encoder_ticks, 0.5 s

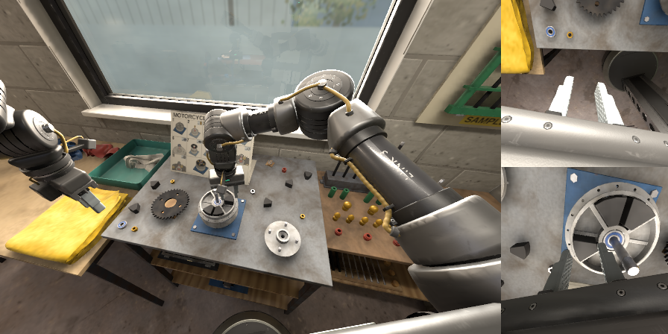R joints 104 -6 -114 81 -66 18 -6, 524 21 117, 0 0 -100, -8 100 0, 39. L joints 135 50 -126 123 -76 23 127, 431 362 250, 0 0 -100, -49 -87 0, 33. Torso joints 761. Base. Head -7 43. Camera 133 -10 613, 73 -9 -68, -12 -99 0
3236,1976,749,2970,1293,2255,1975,39,3585,2621,618,3447,1179,2315,3496,33,761,0,0,2048,1968,2533

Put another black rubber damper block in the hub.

3246,2096,710,3001,1307,2252,1947,50,3584,2623,618,3450,1181,2312,3503,33,763,0,0,2048,1968,2533
